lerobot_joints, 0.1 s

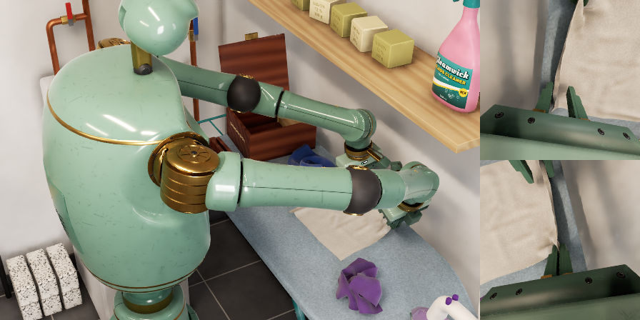R joints 85 21 -115 52 -71 55 -90, 603 -145 904, 11 39 -91, 99 2 13, 2. L joints 72 -9 -75 33 83 -88 -21, 593 -4 913, 15 -1 -99, -99 -2 -15, 27. Torso joints 403. Base. Camera -268 -1173 2016, 33 75 -58, 91 -41 -1
{"right_j1.pos": 84.9, "right_j2.pos": 21.3, "right_j3.pos": -114.9, "right_j4.pos": 52.0, "right_j5.pos": -70.9, "right_j6.pos": 54.8, "right_j7.pos": -90.4, "right_grip.pos": 2, "left_j1.pos": 72.2, "left_j2.pos": -9.1, "left_j3.pos": -75.4, "left_j4.pos": 32.8, "left_j5.pos": 83.4, "left_j6.pos": -88.2, "left_j7.pos": -20.9, "left_grip.pos": 25, "t1.pos": 403.4, "forward.pos": 0.0, "left.pos": 0.0, "turn_left.pos": 0.0}

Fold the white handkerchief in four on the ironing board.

{"right_j1.pos": 84.9, "right_j2.pos": 21.3, "right_j3.pos": -114.9, "right_j4.pos": 52.1, "right_j5.pos": -70.9, "right_j6.pos": 54.8, "right_j7.pos": -90.3, "right_grip.pos": 0, "left_j1.pos": 72.7, "left_j2.pos": -5.5, "left_j3.pos": -75.1, "left_j4.pos": 40.8, "left_j5.pos": 84.2, "left_j6.pos": -92.1, "left_j7.pos": -16.4, "left_grip.pos": 28, "t1.pos": 403.5, "forward.pos": 0.0, "left.pos": 0.0, "turn_left.pos": 0.0}
